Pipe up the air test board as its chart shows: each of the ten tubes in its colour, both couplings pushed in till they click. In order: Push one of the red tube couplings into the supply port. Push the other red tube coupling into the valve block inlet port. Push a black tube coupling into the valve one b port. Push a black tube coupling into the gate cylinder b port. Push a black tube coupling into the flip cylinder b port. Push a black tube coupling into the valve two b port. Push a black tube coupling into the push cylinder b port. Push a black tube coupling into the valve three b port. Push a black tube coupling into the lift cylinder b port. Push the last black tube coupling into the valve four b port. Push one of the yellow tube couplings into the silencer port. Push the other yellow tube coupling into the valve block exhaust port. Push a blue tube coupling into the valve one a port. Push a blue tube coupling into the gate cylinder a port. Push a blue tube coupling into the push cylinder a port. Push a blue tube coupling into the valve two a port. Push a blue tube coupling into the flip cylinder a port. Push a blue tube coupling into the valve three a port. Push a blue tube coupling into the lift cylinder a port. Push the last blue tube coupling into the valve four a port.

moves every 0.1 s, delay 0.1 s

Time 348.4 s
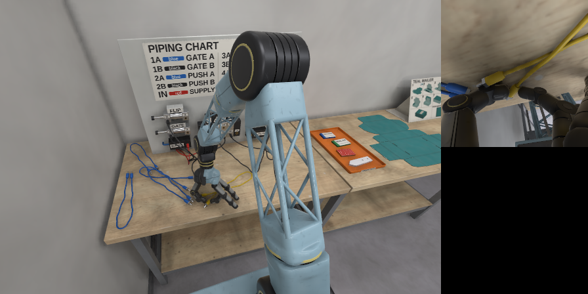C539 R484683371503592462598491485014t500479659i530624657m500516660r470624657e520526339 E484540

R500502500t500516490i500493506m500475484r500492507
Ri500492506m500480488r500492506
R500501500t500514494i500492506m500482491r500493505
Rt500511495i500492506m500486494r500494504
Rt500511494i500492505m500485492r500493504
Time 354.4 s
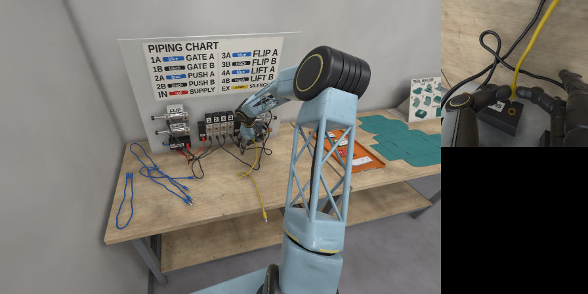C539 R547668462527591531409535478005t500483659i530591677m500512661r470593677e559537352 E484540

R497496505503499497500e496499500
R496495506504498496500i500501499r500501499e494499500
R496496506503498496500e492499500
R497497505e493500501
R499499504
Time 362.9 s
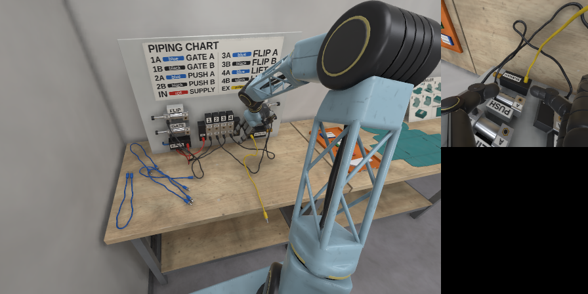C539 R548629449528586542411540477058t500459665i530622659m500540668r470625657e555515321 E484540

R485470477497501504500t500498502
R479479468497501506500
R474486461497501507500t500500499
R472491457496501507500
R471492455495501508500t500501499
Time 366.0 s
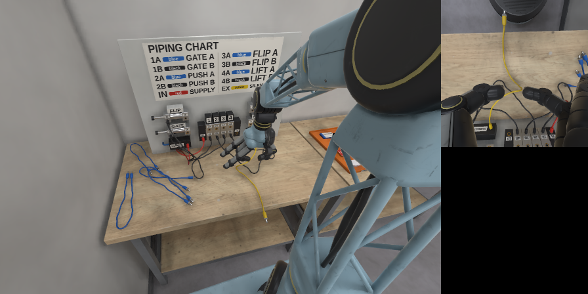C539 R536638390495600504401496486028t500472658i530621660m500524660r470625657e548505293 E484540

R515547502497501500500m500499500e527512537
R509544501t500503498i500502498m500492497r500497503
R505539501t500501500i500505496m500501500r500499500
R500527500i500503497m500502501r500501499
R499516499500500500500i500505496r500503497
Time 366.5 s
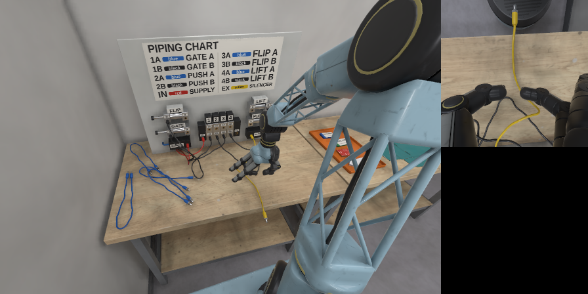C539 R542661391495600499401495487022t500475657i530620661m500520658r470621660e558511310 E484540

R500507499i500505496r500505496
R500502500
Ri500503497r500503497
Rr500501499
R500501499t500502500m500498500
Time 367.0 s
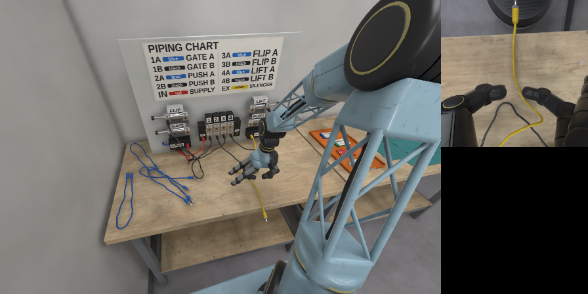C539 R542664391495600499401495487025t500474657i530624657m500523660r470625657e559512312 E484540

R501504496500499499500m500498499r500499501
R501508492500498499500t500506498i500495504m500491496r500495504
R502516486501497499500t500502500i500501500m500499500r500499500
R503523481501495499500t500504499i500498502m500494498r500498502
R503525483500495499500t500499501i500503498m500503502r500503498
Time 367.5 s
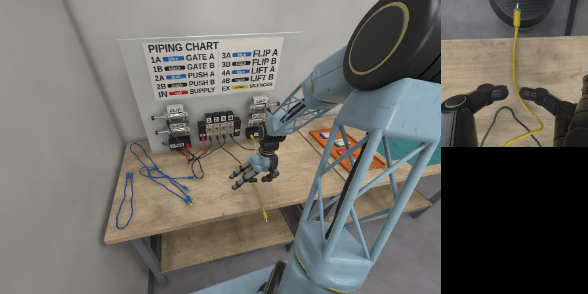C539 R543670386496600500401496483017t500478657i530623658m500518658r470622659e559513313 E484540

R502525487500496499500
R500522493
R499517498
R499511501500500499500
R499507502
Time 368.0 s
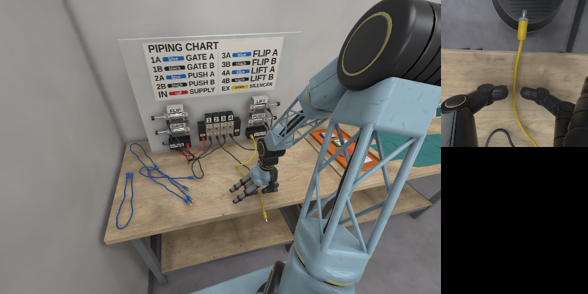C539 R543681381497600500402497479020t500477658i530625657m500520660r470624658e561516320 E484540

R500505501
R500504501t500502500m500499500
R499503501t500506500m500496500
hold
R500501500m500496500
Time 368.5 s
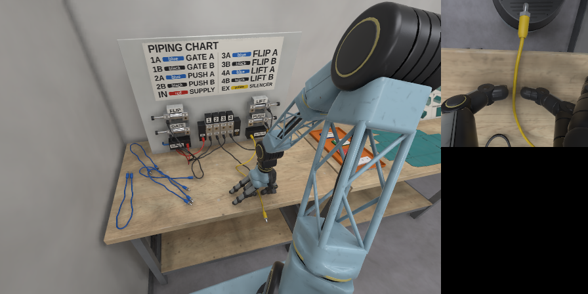C539 R543684382498600500402498479015t500480658i530625657m500519660r470624658e561517322 E484540

Rt500503500m500496500
Rt500503500m500496500
R500501499t500503500m500496500
Rt500504500m500496500
Rm500496500
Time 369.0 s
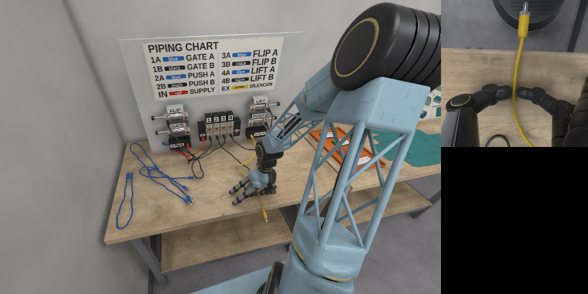C539 R543684382498600500402498479005t500485658i530625657m500513660r470624658e561517323 E484540

R500500500t500504500m500495500
Rt500504500m500495500
Rt500503498m500495497
R500500500t500510494i500496503m500484490r500497502
R500498500t500516490i500493506m500475483r500493505
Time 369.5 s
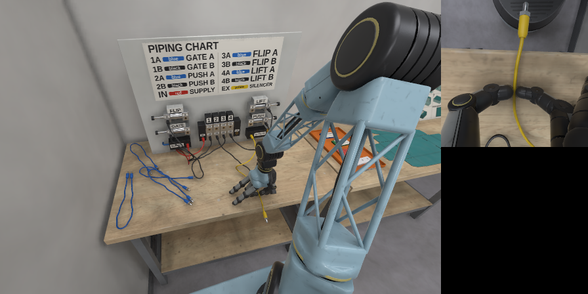C539 R543684382498600500402498479002t500486659i530625657m500511661r470624658e561517322 E484540

R500494500t500517488i500493506m500473481r500491508
R500492500i500492506r500493506
R499494500t500516490i500492506m500476483r500495503
R500496500i500492506r500495503
Ri500492505r500497502
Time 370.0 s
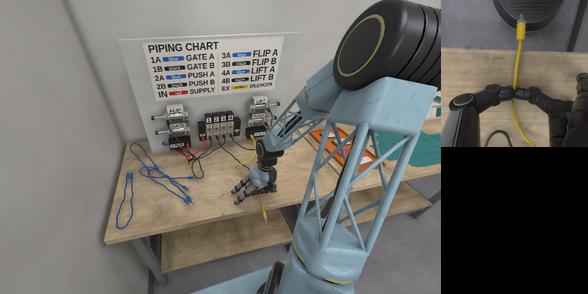C539 R543681382498600500402498479000t500489657i530614666m500507658r470609669e560516320 E484540

Ri500492505m500476484
Ri500492505
Ri500492505
R500499500i500493504r500503498
R497499501500498500500i500496502
